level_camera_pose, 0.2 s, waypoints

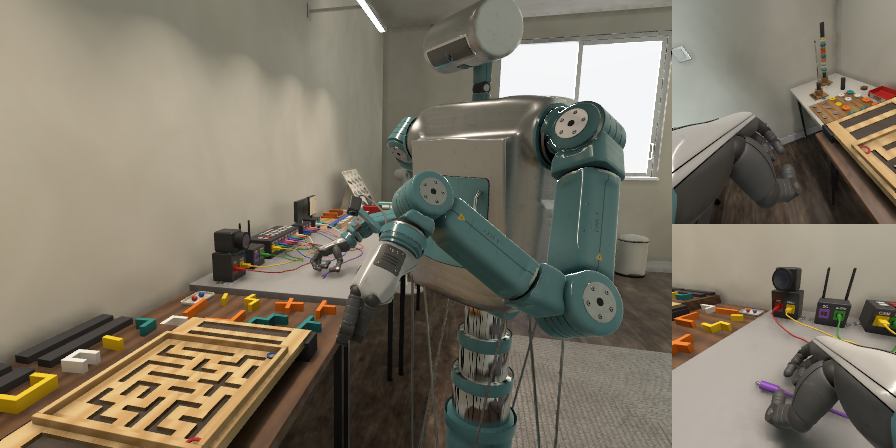R -40 424 1435, -15 78 -61, -97 0 23, 13, tips 17 27 106, 18 67 107, 6 43 74. L 7 246 537, -42 91 8, 19 0 98, 10, tips 17 -29 106, 17 -65 108, 7 -44 74. Base. Camera 436, 0 18 98, 100 0 0
R490606609485578439403500523013t500500500i500500500m500500500 L502562384458591508519500598010t500500500i500500500m500500500 B500500500

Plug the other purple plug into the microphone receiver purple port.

R490609606485578439403500523013m500501500 Lt500499500
